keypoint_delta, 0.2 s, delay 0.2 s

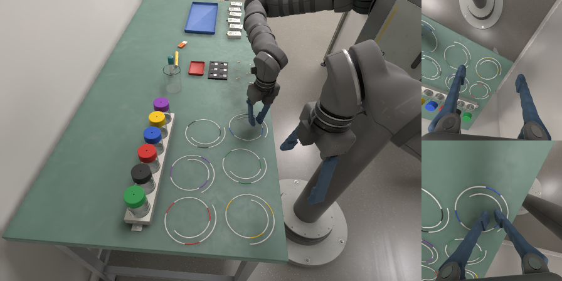R 190 660 650, 0 100 0, 92 0 39, 13. L 215 460 302, 0 100 0, 24 0 -97, 124. Camera 1490, 3 77 64, 100 -3 0

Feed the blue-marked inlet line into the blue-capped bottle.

R497508500
